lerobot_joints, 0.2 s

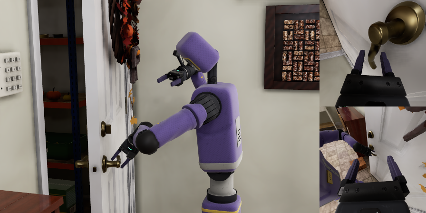R joints 35 61 24 137 -63 71 -6, 270 -133 1204, 45 85 -27, 89 -44 12, 68. L joints 64 48 -80 125 25 -84 -1, 397 119 912, 66 4 -75, 74 19 65, 38. Torso joints 362. Camera -317 1790 1446, 30 -94 -17, -95 -30 -2
{"right_j1.pos": 35.0, "right_j2.pos": 61.4, "right_j3.pos": 23.5, "right_j4.pos": 136.9, "right_j5.pos": -63.4, "right_j6.pos": 71.2, "right_j7.pos": -6.0, "right_grip.pos": 100, "left_j1.pos": 63.7, "left_j2.pos": 47.6, "left_j3.pos": -79.7, "left_j4.pos": 125.3, "left_j5.pos": 25.0, "left_j6.pos": -83.5, "left_j7.pos": -0.9, "left_grip.pos": 56, "t1.pos": 362.1}

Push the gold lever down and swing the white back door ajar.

{"right_j1.pos": 35.1, "right_j2.pos": 61.4, "right_j3.pos": 23.2, "right_j4.pos": 136.8, "right_j5.pos": -63.6, "right_j6.pos": 71.1, "right_j7.pos": -6.2, "right_grip.pos": 100, "left_j1.pos": 64.6, "left_j2.pos": 48.1, "left_j3.pos": -78.3, "left_j4.pos": 128.9, "left_j5.pos": 27.8, "left_j6.pos": -86.8, "left_j7.pos": 0.2, "left_grip.pos": 60, "t1.pos": 362.0}
